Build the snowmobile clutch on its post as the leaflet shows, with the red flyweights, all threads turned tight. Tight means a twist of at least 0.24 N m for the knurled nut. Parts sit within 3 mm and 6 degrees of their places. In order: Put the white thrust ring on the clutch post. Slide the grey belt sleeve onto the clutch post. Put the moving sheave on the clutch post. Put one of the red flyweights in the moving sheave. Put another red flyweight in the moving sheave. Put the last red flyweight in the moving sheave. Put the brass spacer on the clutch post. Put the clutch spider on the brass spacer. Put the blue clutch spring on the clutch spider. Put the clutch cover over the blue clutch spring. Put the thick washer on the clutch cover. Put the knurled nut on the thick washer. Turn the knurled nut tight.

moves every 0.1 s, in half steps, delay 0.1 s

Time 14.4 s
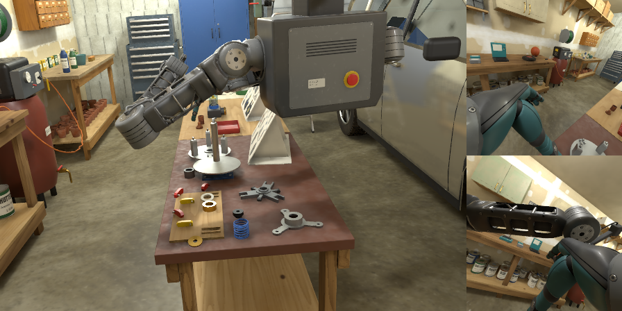C520 R448591624439579495422441523072t515488623i515606624m506544574r490540566e576569667 L432592673520574564596500471096t515512623i521394624m504394625r487393622e428585549

R540504495448540487500e505528491
R539504493454536486500e505526491
R537506493458532487500e505522493
R533504493464528489500e503518494
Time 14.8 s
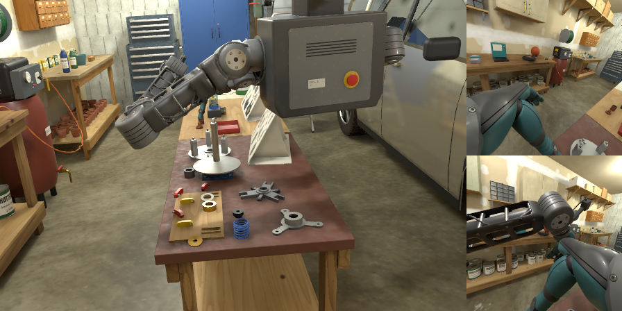C520 R457591622443579478433470568072t515488623i515606624m506544574r490540566e577576665 L432592673520574564596500471096t515512623i521394624m504394625r487393622e428585549

R532504496470524490500e503518494
R528502496477520491500e503514494
R524504497481516492500e503514494
R518502498485514494500e501508496
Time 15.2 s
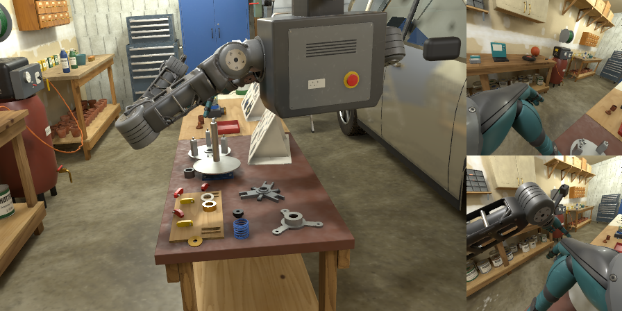C520 R464592620444577471445492583072t515488623i515606624m506544574r490540566e579579664 L432592673520574564596500471096t515512623i521394624m504394625r487393622e428585549

R512502498489510495500
R506500497
hold
hold
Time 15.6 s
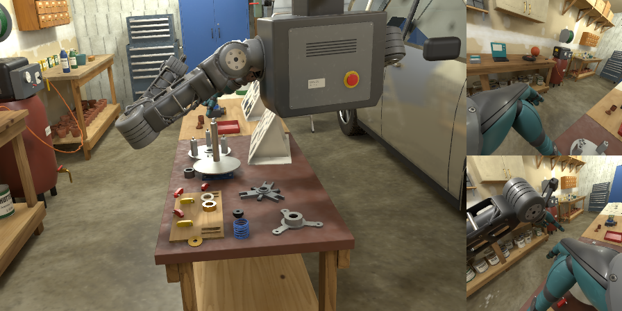C520 R467592620444577468451500587072t515488623i515606624m506544574r490540566e579581663 L432592673520574564596500471096t515512623i521394624m504394625r487393622e428585549

hold
R498526502504490499500t500506502i500494502e510488513
R498554502508480497500t500512502i500489502e521490517
R499578504510470497500t500511501i500488501e528500516
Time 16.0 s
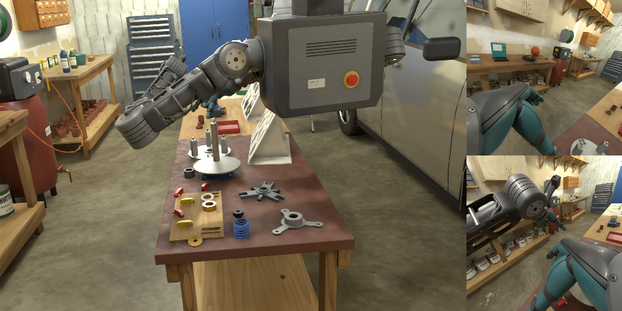C520 R466596620446577468447499585067t515491624i515602625m506544574r490540566e579580664 L432592673520574564596500471096t515512623i521394624m504394625r487393622e428585549

R498584500509466495500t500510499i500489497e529514508
R498590502511464494500t500508495i500490491e529538494
R498590502512462496500t500510489i500489485e528550484
R500594500512462496500t500509485i500497492e525558474
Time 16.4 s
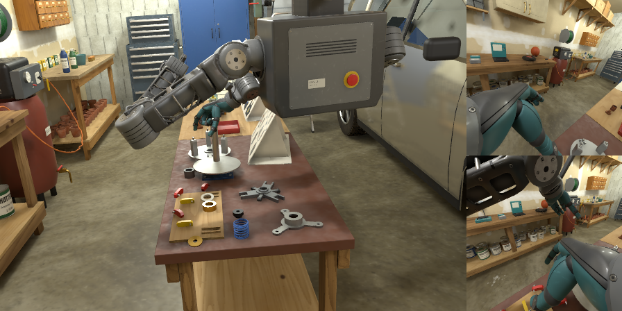C520 R466613620457582462428495570043t515506622i515584619m506544574r490540566e585583665 L432592673519574564596500471096t515512623i521394624m504394625r487393622e428585549

R498592500512464496500t500504492i500498494e518554471
R498590500511464494500t499502498i500497497e510544470
R498590502511464494500t500507500i501490495m500500498r500500498e503532475
R498590502512464496500t500502499i500499500m500499500r500500501e499528474
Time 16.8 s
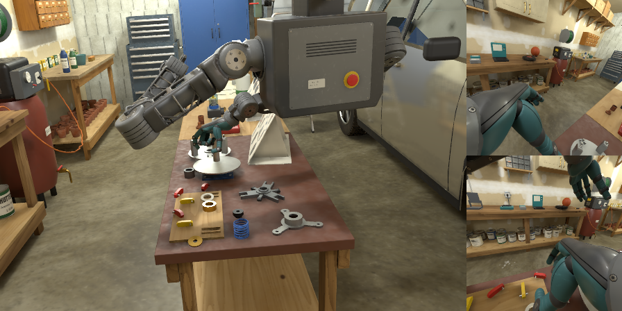C520 R467632620471586459412493548033t515513612i516578610m506544574r490540566e588593660 L432592673519574564596500471096t515512623i521394624m504394625r487393622e428585549

R496592501514464496500t500499497i499503500m500500501r500500501e492532467
R496590499514464496500i499505501m500500501e485530464
R496586499512464496500e478518471
R498570500510472497500e481510476
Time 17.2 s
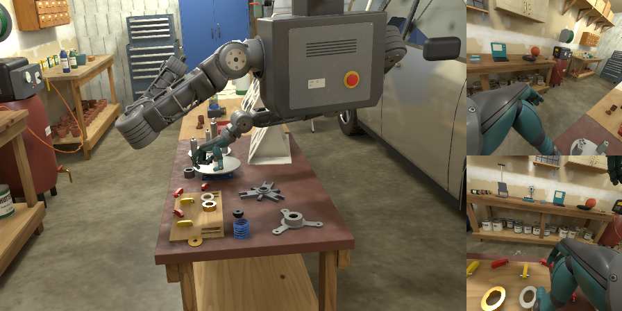C520 R466651620484591461403493523032t515514609i515579610m506544574r490540566e587599654 L432592673519574564596500471096t515512623i521394624m504394625r487393622e428585549

R500548502508480497500e485512478
R500526500
R500510500502496500500
hold
